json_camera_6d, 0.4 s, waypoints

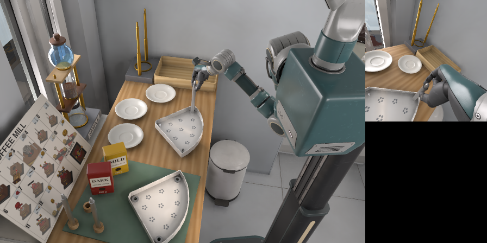R 54 -155 1376, -29 75 59, -30 -66 69, 10, tips 16 29 124, 16 64 125, 7 45 63, -10 42 56, -22 42 51. Base. Camera 993, 5 -73 -69
{"arm": {"position": [0.054, -0.155, 1.376], "rotation": [-0.910, -0.026, -0.414, -0.296, -0.659, 0.691], "gripper": 0.010, "thumb": [0.016, 0.029, 0.124], "index": [0.016, 0.064, 0.125], "middle": [0.007, 0.045, 0.063], "ring": [-0.010, 0.042, 0.056], "little": [-0.022, 0.042, 0.051]}, "base": [0.000, 0.000, 0.000]}

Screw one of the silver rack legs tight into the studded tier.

{"arm": {"position": [0.054, -0.159, 1.376], "rotation": [-0.348, 0.403, -0.846, -0.925, -0.295, 0.240], "gripper": 0.010, "thumb": [0.016, 0.030, 0.124], "index": [0.016, 0.065, 0.125], "middle": [0.007, 0.044, 0.066], "ring": [-0.010, 0.041, 0.059], "little": [-0.021, 0.040, 0.054]}, "base": [0.000, 0.000, 0.000]}
